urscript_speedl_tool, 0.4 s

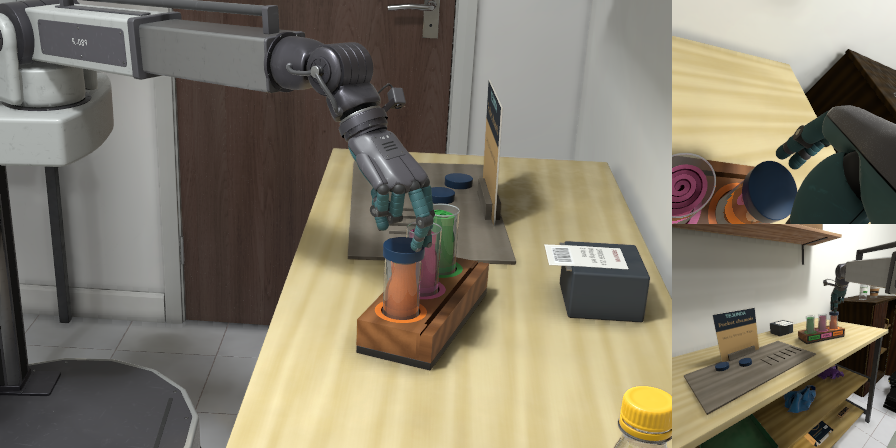R 98 499 1212, 4 100 2, 60 -1 -80, 63, tips 15 8 122, 24 85 123, 6 85 123, -8 29 68, -17 31 59. Base. Camera 668, 1 38 93, 100 -2 0

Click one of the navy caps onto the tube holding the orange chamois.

speedl(in_tool([0.002, -0.073, 0.013, 0.00, 0.00, 0.00]), a=5)
rq_move(83)
set_thumb([0.000, 0.003, 0.001])
set_index([0.000, 0.000, 0.000])
set_middle([0.000, 0.000, 0.000])
set_ring([-0.001, 0.003, 0.008])
set_little([-0.001, 0.002, 0.011])
set_base([0.000, 0.000, 0.000])
